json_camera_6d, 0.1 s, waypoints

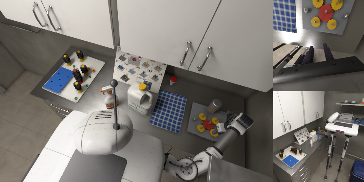R 488 252 940, -10 48 87, 99 4 9, 32. Base. Camera 1124, 3 -53 -85
{"arm": {"position": [0.488, 0.252, 0.940], "rotation": [-0.007, -0.876, 0.483, 0.995, 0.044, 0.094], "gripper": 0.032}, "base": [0.000, 0.000, 0.000]}

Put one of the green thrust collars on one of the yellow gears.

{"arm": {"position": [0.486, 0.252, 0.940], "rotation": [-0.017, -0.878, 0.479, 0.995, 0.034, 0.096], "gripper": 0.032}, "base": [-0.005, 0.026, 0.010]}
